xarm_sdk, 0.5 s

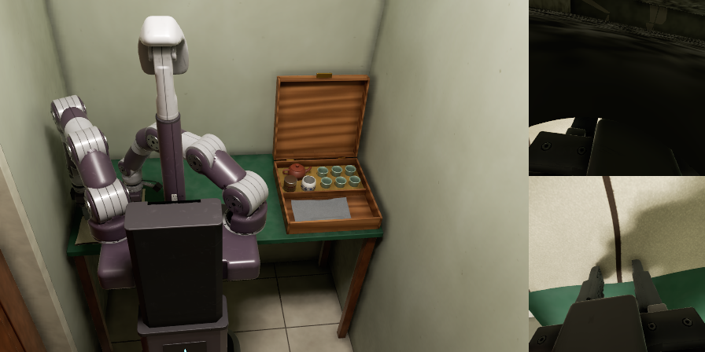R 381 171 19, 0 0 -100, 100 0 0, 40. L 387 342 20, 0 0 -100, 100 -1 0, 40. Base. Camera -944 -53 1350, 74 -13 -66, -13 -99 6
right.set_servo_cartesian([381.3, 170.8, 19.1, 179.8, 0.0, 89.7])
right.set_gripper_position(360)
left.set_servo_cartesian([386.9, 342.1, 20.5, 179.7, -0.1, 89.7])
left.set_gripper_position(366)
base.move(0.0, 0.0, 0.0)

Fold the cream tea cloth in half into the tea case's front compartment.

right.set_servo_cartesian([381.2, 170.5, 17.7, 180.3, 0.0, 89.7])
left.set_servo_cartesian([386.7, 341.5, 18.7, 179.7, -0.1, 89.7])
base.move(0.0, -0.1, 0.0)
